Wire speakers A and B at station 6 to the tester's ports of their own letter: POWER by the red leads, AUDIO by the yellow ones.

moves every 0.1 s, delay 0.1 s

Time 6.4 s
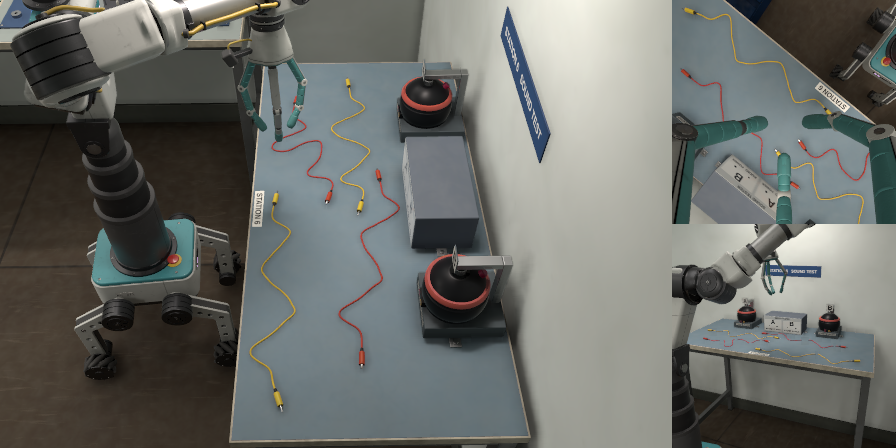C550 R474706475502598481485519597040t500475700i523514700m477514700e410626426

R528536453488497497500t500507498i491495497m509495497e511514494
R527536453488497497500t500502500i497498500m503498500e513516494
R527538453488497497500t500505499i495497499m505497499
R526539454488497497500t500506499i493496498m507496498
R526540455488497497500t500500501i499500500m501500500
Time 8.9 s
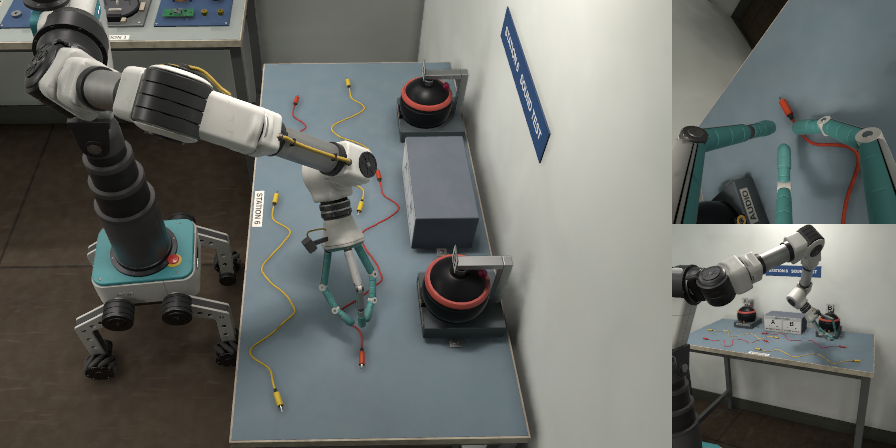C550 R511767409520571432480570568021t500483699i515509699m485509699e440650432

R502517477
R502520479
R502520484
R501519490
R500513495500501500500
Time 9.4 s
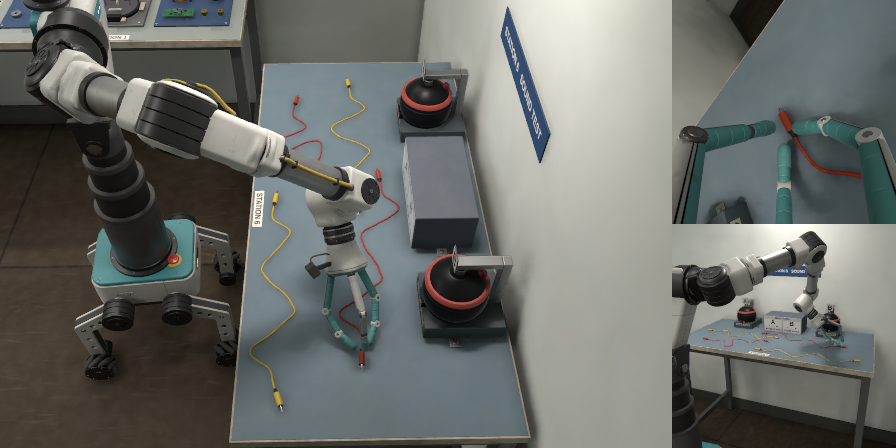C550 R512775401520571432480570568021t500483699i515509699m485509699e441655430

R499509498
Ri500501501
Rm500502501
Rm500503502
Ri500504502
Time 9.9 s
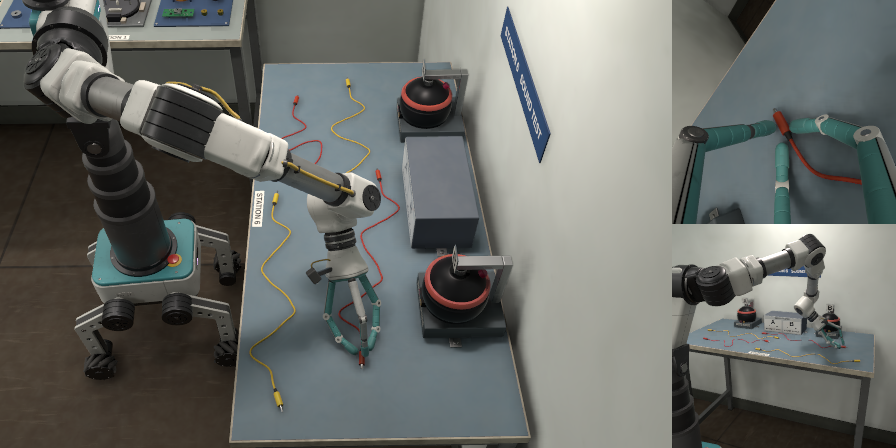C550 R512778400519571432481570568019t500483699i515505698m486506698e442658431

Ri500505502m499505502
Ri500506502
Rt500499500i481493494m519493494
Ri480493494
Ri485495495m515494495
Ri491502498m510502498
